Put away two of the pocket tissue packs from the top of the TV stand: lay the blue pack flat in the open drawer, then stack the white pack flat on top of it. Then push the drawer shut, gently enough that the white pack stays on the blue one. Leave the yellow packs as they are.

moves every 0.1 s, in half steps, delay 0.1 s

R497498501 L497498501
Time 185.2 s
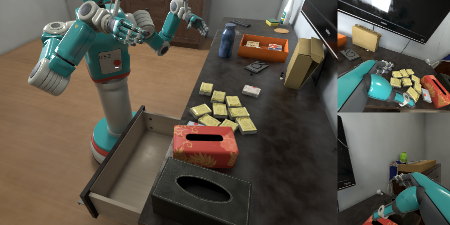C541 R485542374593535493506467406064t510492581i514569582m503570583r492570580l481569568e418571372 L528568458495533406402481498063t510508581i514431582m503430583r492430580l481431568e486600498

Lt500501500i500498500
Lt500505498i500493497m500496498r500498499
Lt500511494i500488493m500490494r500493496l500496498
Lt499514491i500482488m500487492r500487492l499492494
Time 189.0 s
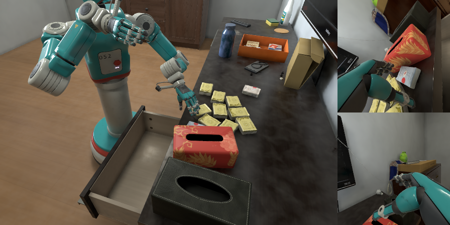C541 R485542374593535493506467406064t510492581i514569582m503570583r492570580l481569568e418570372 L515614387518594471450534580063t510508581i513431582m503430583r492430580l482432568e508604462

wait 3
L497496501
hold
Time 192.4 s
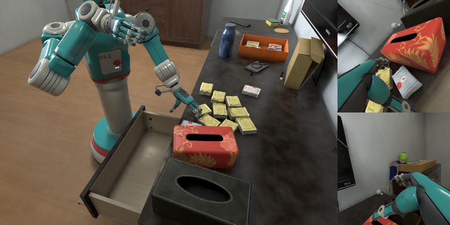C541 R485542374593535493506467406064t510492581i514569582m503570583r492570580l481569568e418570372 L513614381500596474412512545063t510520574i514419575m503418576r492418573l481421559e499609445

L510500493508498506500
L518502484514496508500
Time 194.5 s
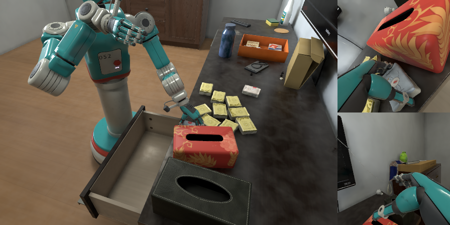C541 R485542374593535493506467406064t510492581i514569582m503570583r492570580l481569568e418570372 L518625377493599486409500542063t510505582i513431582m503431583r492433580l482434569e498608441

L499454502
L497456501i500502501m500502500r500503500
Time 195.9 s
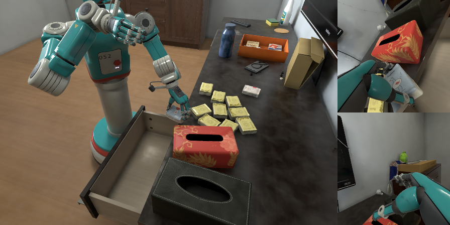C541 R485542374593535493506467406064t510492581i514569582m503570583r492570580l481569568e418570372 L505613383490599488424500564062t511506582i514433583m503433583r491436580l482437571e499608443

L463500503500538500500t500493501i500501500m500501500
L470504499500536500500t500492502i500502501
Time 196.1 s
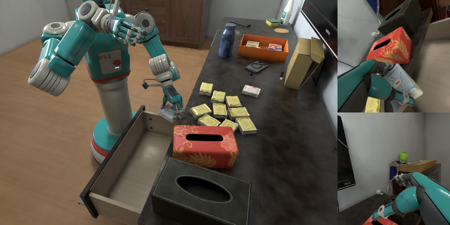C541 R485542374593535493506467406064t510492581i514569582m503570583r492570580l481569568e418570372 L500613384489599489433500574063t510506582i514433583m503433583r491436580l482437571e499609444

L472504494500536500500
L472506489499538502500t499494501
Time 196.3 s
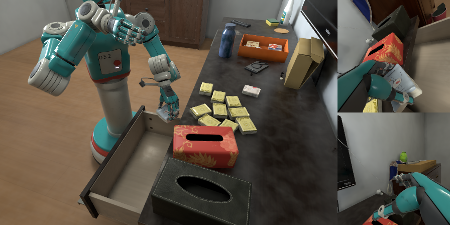C541 R485542374593535493506467406064t510492581i514569582m503570583r492570580l481569568e418570372 L496613384487599491444500583060t511504582i514434583m503434583r491436580l482437571e499609445

L473508487499538502500t499496500i500501500
L476510489500536500500t499496500
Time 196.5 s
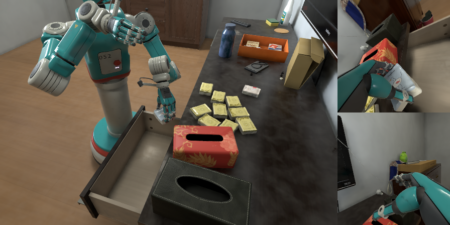C541 R485542374593535493506467406064t510492581i514569582m503570583r492570580l481569568e418570372 L493614382486599493456500590059t511503583i514434583m503434583r491436580l482437571e500609445

L478512490500536500500
L480514491500536500500t500497500r500503500
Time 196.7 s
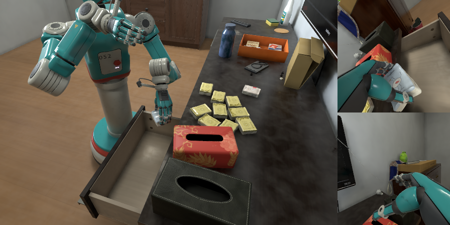C541 R485542374593535493506467406064t510492581i514569582m503570583r492570580l481569568e418570372 L491615381485599495468500595060t510503582i514434583m503434583r491436580l481437571e500608445

L482520492500536500500l500501500
L482538492500528500500i500501500
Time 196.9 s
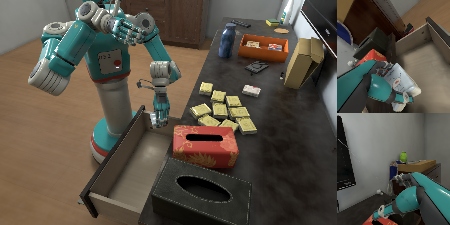C541 R485542374593535493506467406064t510492581i514569582m503570583r492570580l481569568e418570372 L489617380484599497482500598060t510504582i514434583m503434583r491436580l481437571e500608445

L482560492500518500500
L487582494500514500500t499497501r500503500
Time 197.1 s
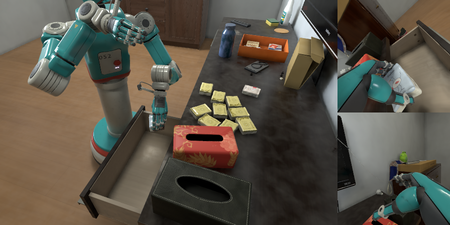C541 R485542374593535493506467406064t510492581i514569582m503570583r492570580l481569568e418570372 L487620379484599499493500600061t511505582i514434583m503434583r491437580l482438571e500608445

L494598499500512500500
L499604502500510500500l500501501
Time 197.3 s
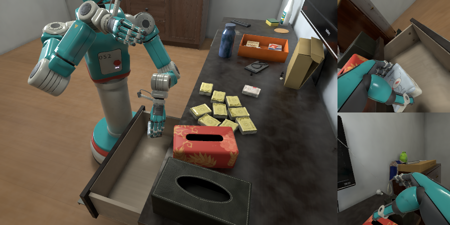C541 R485542374593535493506467406064t510492581i514569582m503570583r492570580l481569568e418570372 L486629378484599500498500600061t511505582i514434583m503434583r491437580l481438571e498610447

L499604502498510499500
L499598502
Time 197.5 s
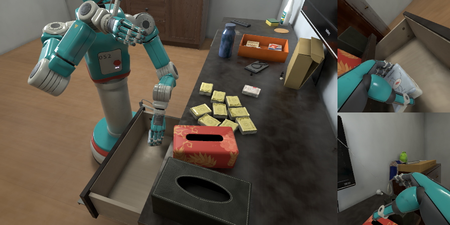C541 R485542374593535493506467406064t510492581i514569582m503570583r492570580l481569568e418570372 L485640378484599501502500600062t510506582i514434583m503434583r491437580l481438571e497611449

L499592502500502500500
L499576502
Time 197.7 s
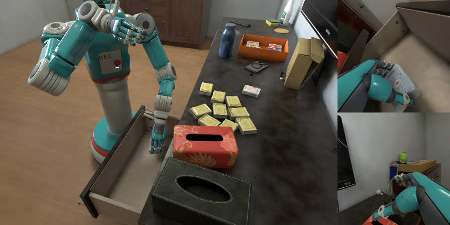C541 R485542374593535493506467406064t510492581i514569582m503570583r492570580l481569568e418570372 L485651378484599501505500600062t510506582i514434583m503434583r491437580l481438571e495612449

L499560502
L499544502
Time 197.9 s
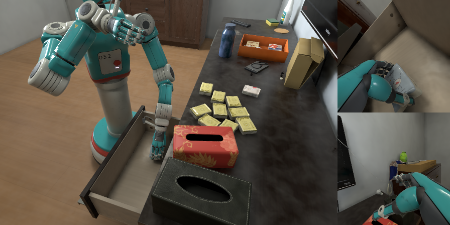C541 R485542374593535493506467406064t510492581i514569582m503570583r492570580l481569568e418570372 L485660378484599501505500600062t510506582i514434583m503434583r491437580l481439571e493613448

L500532500i500500501
L499518502t499500500i500497499m500497499r500498500l500496498
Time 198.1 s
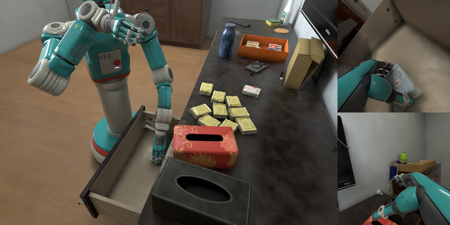C541 R485542374593535493506467406064t510492581i514569582m503570583r492570580l481569568e418570372 L485665378484599501505500600062t510506582i514434583m503434583r491437580l481439571e492613446

L497506501t499507497i500492496m500491496r500490498l500491495
Lt498510496i500490495m500488495r501486496l500486491
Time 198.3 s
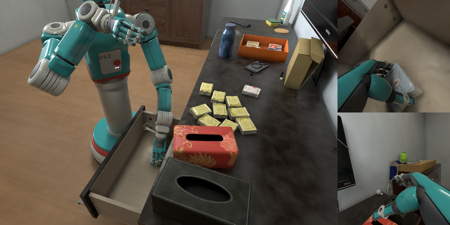C541 R485542374593535493506467406064t510492581i514569582m503570583r492570580l481569568e418570372 L486668378484599501505500600063t510506582i514432583m503434583r491437580l481438571e491613445

Lt499509495i500491495r501487495l500487491
hold
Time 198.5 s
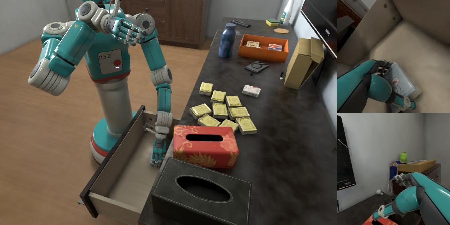C541 R485542374593535493506467406064t510492581i514569582m503570583r492570580l481569568e418570372 L485668378484599501505500600063t510511580i514427580m503427580r491429578l482432568e491613445

Lm500498499
Lt501501499l500498498
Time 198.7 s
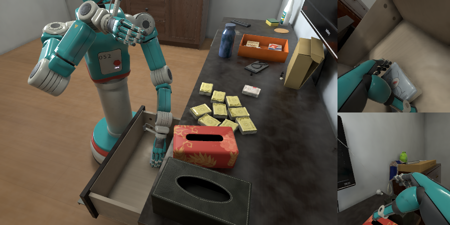C541 R485542374593535493506467406064t510492581i514569582m503570583r492570580l481569568e418570372 L485668378484599501505500600063t509516577i514422577m502422578r492422575l482426563e491613445

Lt501500500l499498498
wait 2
L499478502
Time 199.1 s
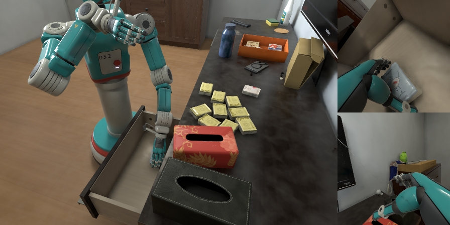C541 R485542374593535493506467406064t510492581i514569582m503570583r492570580l481569568e418570372 L485668378484599501505500600063t510517576i514421577m502421578r492421575l482425563e491613445

L499456502
L499432502
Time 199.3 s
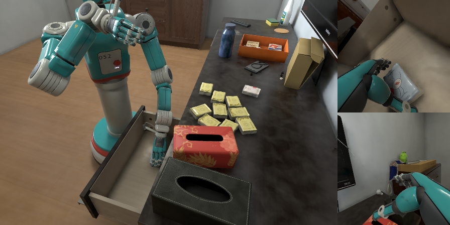C541 R485542374593535493506467406064t510492581i514569582m503570583r492570580l481569568e418570372 L485665378484599501505500600063t510517576i514421577m502421578r492421575l482425563e491613445

L499412502t500503498i500497498m500497498r500497498l500498498
L499396502
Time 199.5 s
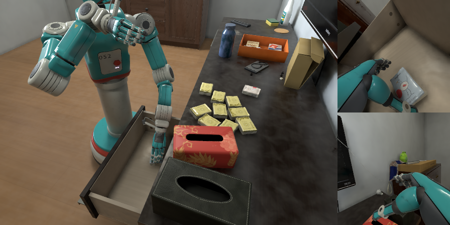C541 R485542374593535493506467406064t510492581i514569582m503570583r492570580l481569568e418570372 L485657378484599501505500600063t510517576i514421577m502421578r492421575l481424562e493613448

L499390502499498497500l500498498
L499386502499494497500
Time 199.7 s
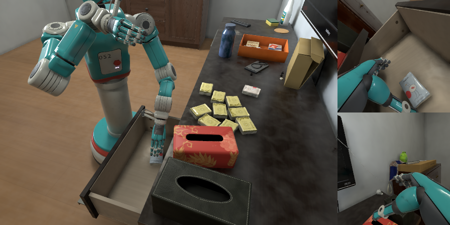C541 R485542374593535493506467406064t510492581i514569582m503570583r492570580l481569568e418570372 L485646378484599501505500600063t510519575i514419575m502419576r492418573l482424562e495612449

L499386502498494499500l499498498
L499386502498494499500l499498498
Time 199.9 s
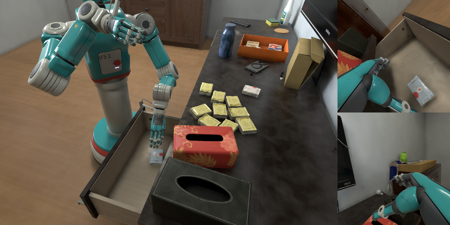C541 R485542374593535493506467406064t510492581i514569582m503570583r492570580l481569568e418570372 L486634378485599500502500600063t510519575i514419575m502418576r492418573l482424562e497611449

L503390503499494497500
L520404514498488495500
